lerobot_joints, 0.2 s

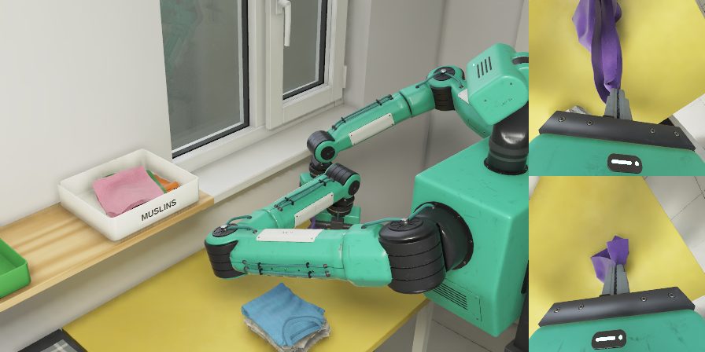R joints 97 23 -115 90 97 -68 -85, 615 -90 900, 0 1 -100, -51 -86 -1, 2. L joints 71 21 -86 112 68 -92 38, 474 -4 898, 8 -4 -100, -77 -63 -3, 2. Torso joints 650. Base. Camera -458 1077 1907, 65 -58 -49, -67 -75 0
{"right_j1.pos": 97.1, "right_j2.pos": 23.3, "right_j3.pos": -115.0, "right_j4.pos": 90.4, "right_j5.pos": 96.8, "right_j6.pos": -67.5, "right_j7.pos": -85.3, "right_grip.pos": 2, "left_j1.pos": 70.9, "left_j2.pos": 20.9, "left_j3.pos": -85.5, "left_j4.pos": 111.6, "left_j5.pos": 67.8, "left_j6.pos": -91.7, "left_j7.pos": 38.2, "left_grip.pos": 2, "t1.pos": 649.7, "forward.pos": 0.0, "left.pos": 0.0, "turn_left.pos": 0.0}

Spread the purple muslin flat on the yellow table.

{"right_j1.pos": 98.9, "right_j2.pos": 23.7, "right_j3.pos": -115.7, "right_j4.pos": 90.4, "right_j5.pos": 98.5, "right_j6.pos": -67.7, "right_j7.pos": -83.3, "right_grip.pos": 0, "left_j1.pos": 72.7, "left_j2.pos": 20.6, "left_j3.pos": -85.1, "left_j4.pos": 109.6, "left_j5.pos": 71.3, "left_j6.pos": -92.5, "left_j7.pos": 30.4, "left_grip.pos": 4, "t1.pos": 648.7, "forward.pos": -0.1, "left.pos": 0.0, "turn_left.pos": 0.0}
